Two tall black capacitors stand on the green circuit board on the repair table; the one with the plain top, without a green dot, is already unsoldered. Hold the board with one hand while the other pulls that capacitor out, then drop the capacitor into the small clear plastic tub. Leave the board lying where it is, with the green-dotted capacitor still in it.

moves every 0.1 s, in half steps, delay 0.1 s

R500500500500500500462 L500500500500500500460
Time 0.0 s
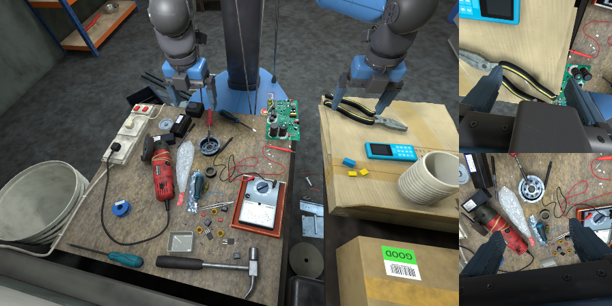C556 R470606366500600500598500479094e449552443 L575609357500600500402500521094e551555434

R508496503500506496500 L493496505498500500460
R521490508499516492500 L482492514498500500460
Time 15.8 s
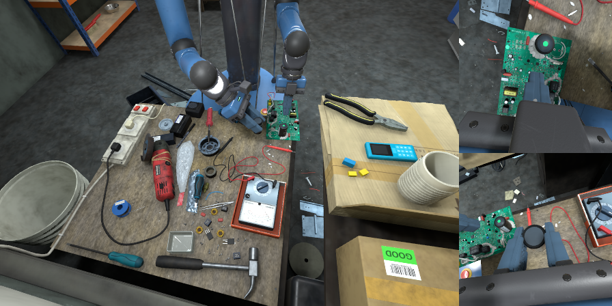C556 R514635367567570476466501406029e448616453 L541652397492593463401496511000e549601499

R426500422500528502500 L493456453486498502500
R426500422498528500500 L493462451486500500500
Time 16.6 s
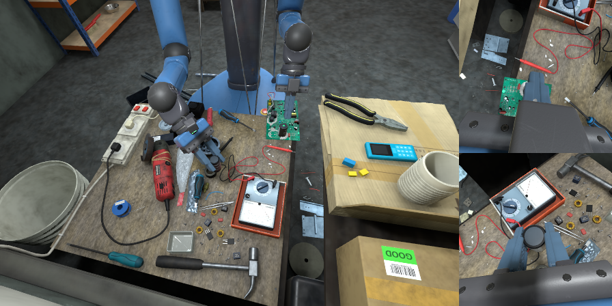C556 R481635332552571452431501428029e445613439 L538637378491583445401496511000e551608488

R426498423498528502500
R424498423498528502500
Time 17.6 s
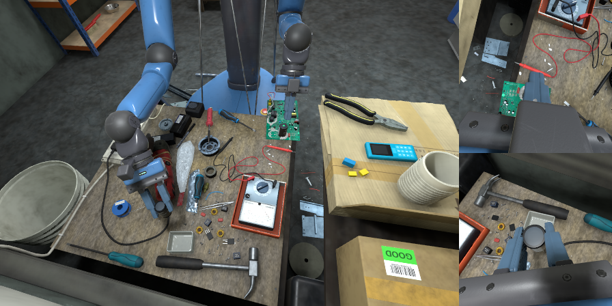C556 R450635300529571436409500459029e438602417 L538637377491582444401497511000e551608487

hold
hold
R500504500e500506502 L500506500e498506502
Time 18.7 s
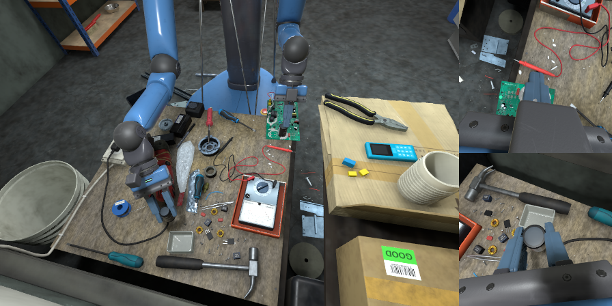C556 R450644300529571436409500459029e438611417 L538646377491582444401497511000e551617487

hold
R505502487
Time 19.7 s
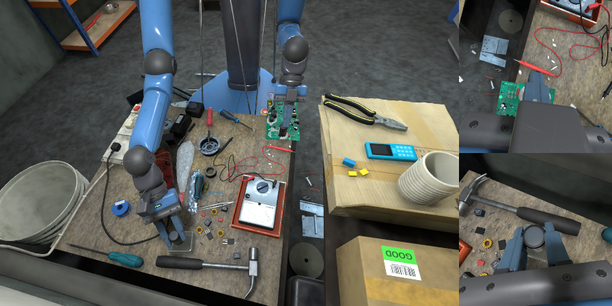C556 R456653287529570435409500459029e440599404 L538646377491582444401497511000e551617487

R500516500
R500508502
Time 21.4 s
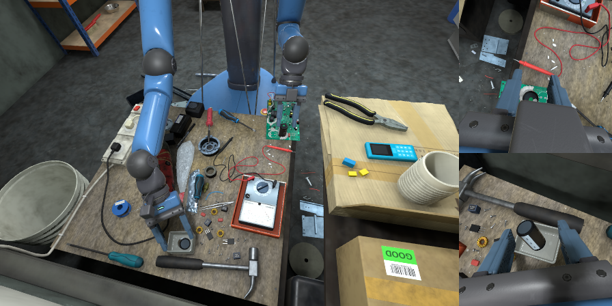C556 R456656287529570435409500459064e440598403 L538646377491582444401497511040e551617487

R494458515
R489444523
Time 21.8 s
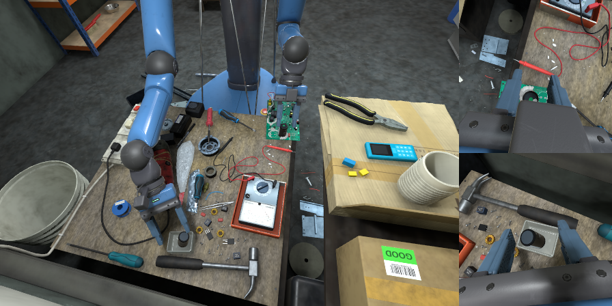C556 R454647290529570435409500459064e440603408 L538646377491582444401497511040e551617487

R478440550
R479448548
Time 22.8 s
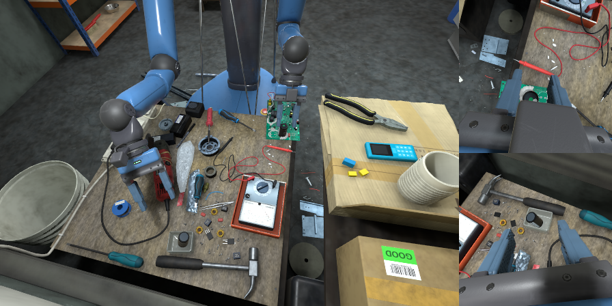C556 R447630305529570435409500459064e437612419 L538646377491582444401497511040e551617487

hold
hold
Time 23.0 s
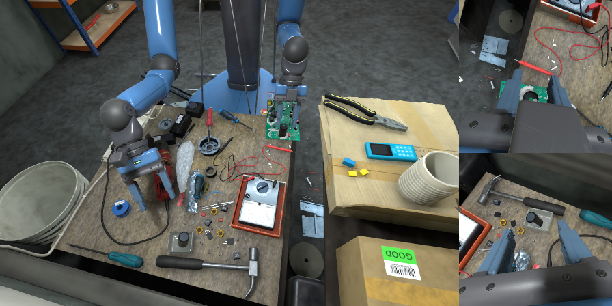C556 R447630305529570435409500459064e437612419 L538646377491582444401497511040e551617487

hold
hold
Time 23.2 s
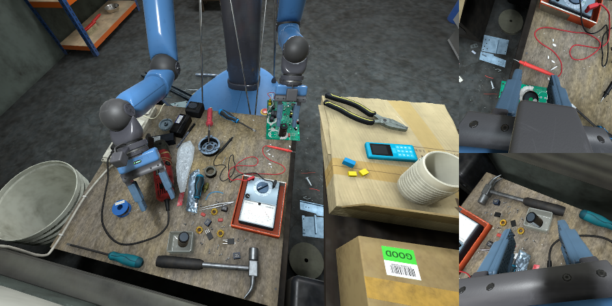C556 R447630305529570435409500459064e437612419 L538646377491582444401497511040e551617487

done
